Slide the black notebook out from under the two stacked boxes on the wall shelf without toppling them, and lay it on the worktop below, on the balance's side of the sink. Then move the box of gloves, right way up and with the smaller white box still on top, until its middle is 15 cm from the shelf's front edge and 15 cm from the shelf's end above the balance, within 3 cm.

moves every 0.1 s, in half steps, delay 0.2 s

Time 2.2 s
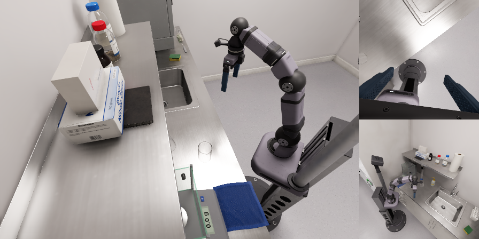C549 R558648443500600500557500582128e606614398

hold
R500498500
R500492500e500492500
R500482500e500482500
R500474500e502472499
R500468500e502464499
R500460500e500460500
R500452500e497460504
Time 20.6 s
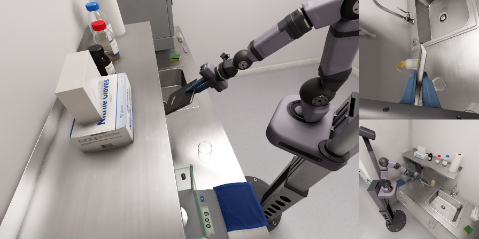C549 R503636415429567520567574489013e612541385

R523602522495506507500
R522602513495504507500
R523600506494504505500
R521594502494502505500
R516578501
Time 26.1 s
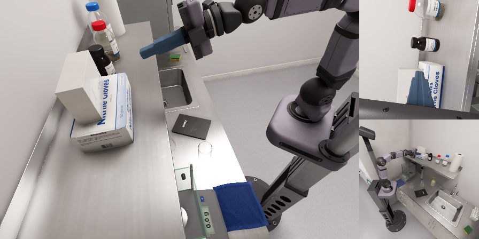C549 R472555363405530489530595500000e616540381

R427442441500492509500
R421458437500490509500
R419478438499490507500
R423494441499492507500
R440502452501494506500
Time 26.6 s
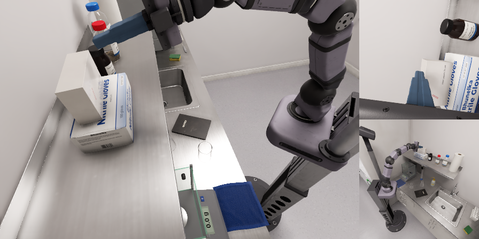C549 R452540347405524481524597504000e593546376

R459506469501496506500
R481502485
R495498496499498503500
hold
hold
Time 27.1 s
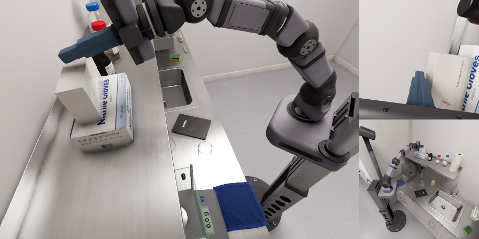C549 R440541338405521477521598505000e575558371

R496510500
R493520499
R493520499
R497514499
R506508499
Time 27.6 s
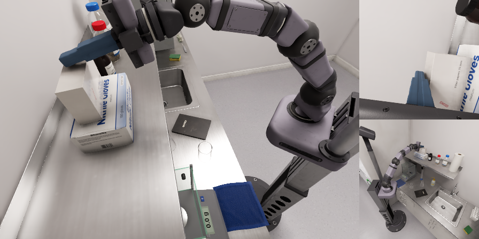C549 R439544338405521477520598505000e576557371

R514504502
R521504501
R523506502
R522510500
R518504500
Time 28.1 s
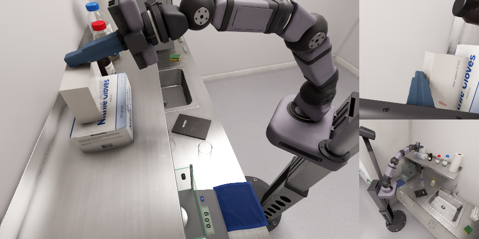C549 R442544338405520477519598505000e579554372

hold
R503508496
hold
hold
R500508496
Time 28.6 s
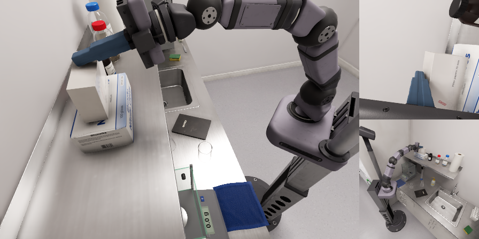C549 R445544339405519477519598505000e584551373

R497506495
R493504495
R490500494
R492488497
R498476505
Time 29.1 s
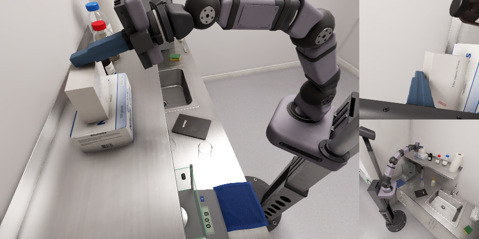C549 R444544338405520477520598505000e583552372

R500476531
R500480556500502500500
R500484579500504500500
R501494589500506500500
R500508588500506500500
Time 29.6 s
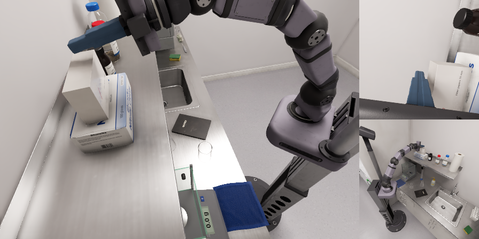C549 R443539346405521478520598505000e580553374

R502526578501504497500
R504556556502504495500
R506578538501502493500
R508588525503502492500
R506584520503502492500
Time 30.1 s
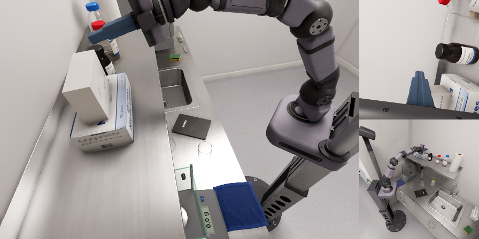C549 R444548366405523482523597504000e585550381

R503564514501502493500
R501542511
R501520506501502497500
hold
hold
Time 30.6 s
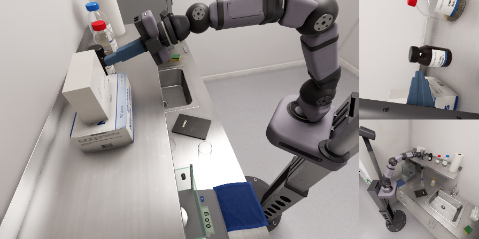C549 R445565370406529483528596505000e588548382

R500502500
hold
R500500500
hold
R499500498
R493508499
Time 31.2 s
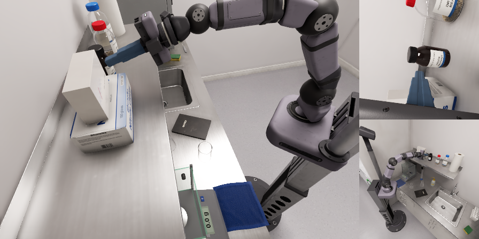C549 R445565370406529484529596505000e588548382

R486520498
R473534496
R464540491
R462530488
R469516484
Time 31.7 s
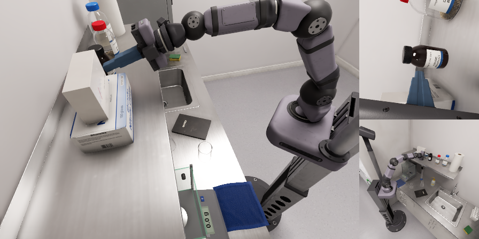C549 R441570370406529484529596505000e585550382

R486506478
R501500470
R507496465
R509498457
R512500444
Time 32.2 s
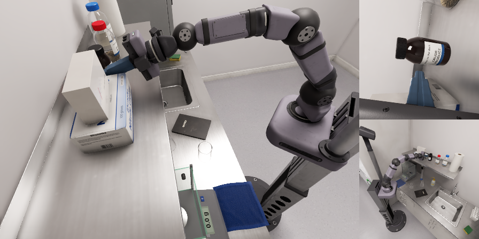C549 R436574365406529484529596505000e579554380

R514500435500498500500
R516500431
R515502432
R515502432
R514502430
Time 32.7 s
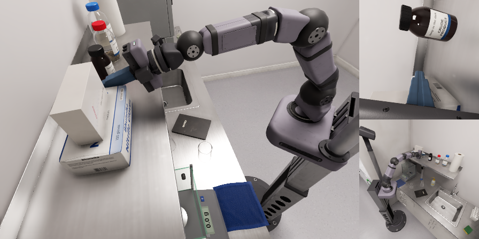C549 R439573349406529483529596505000e581553375

R514500430
R515500432
R515500434
R513502437
R509502448
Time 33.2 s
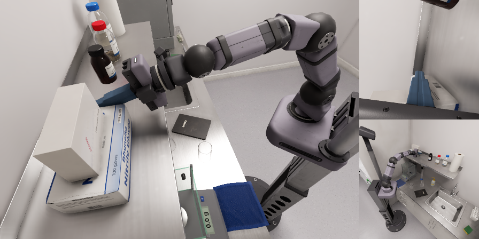C549 R443573331406529484529596505000e582553369

R507502465
R504500482
hold
hold
hold
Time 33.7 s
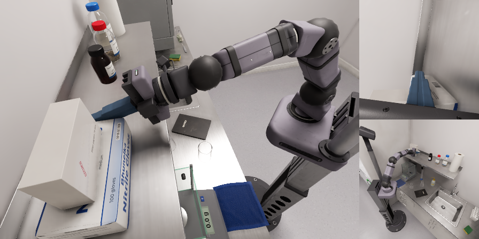C549 R445573322406529484528596505000e582555364

R514502513
R528500524499500498500
R537494528501502497500
R542492530503502496523
R558484529504500491500
R576472531505498484540
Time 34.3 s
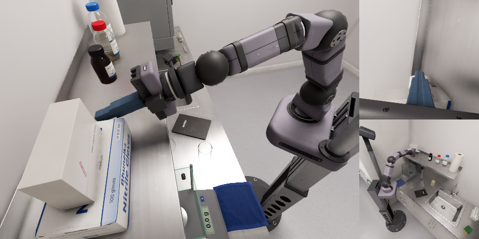C549 R450573325406530484529596505000e587551367

R592464530506494481540
R598466529505490479540
R598470529504488478540
R592474527503486480536
R573480519502486486500
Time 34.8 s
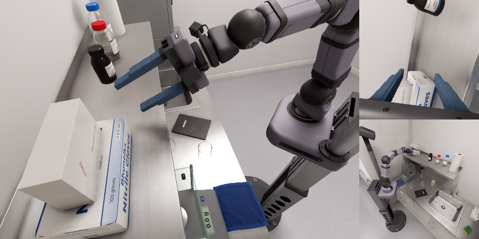C549 R472565334411542482541591511092e605542375

R549488513499490489500
R522496507
R503500501501498497500
hold
hold
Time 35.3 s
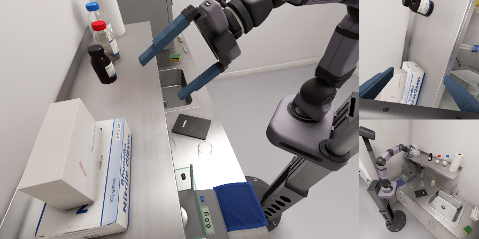C549 R489561338419552474550585516128e617540380

hold
hold
R500500500
hold
hold
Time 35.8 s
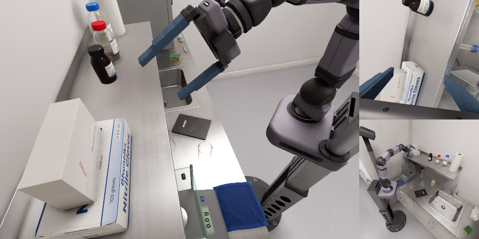C549 R489561338419553474550585517128e616540380

hold
hold
hold
hold
hold
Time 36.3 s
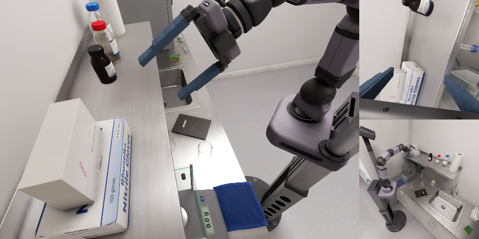C549 R489561338419553474550585517128e616540380

hold
hold
hold
hold
hold
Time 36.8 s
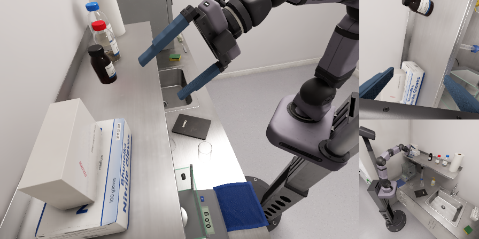C549 R489561338419553474550585517128e616540380

done
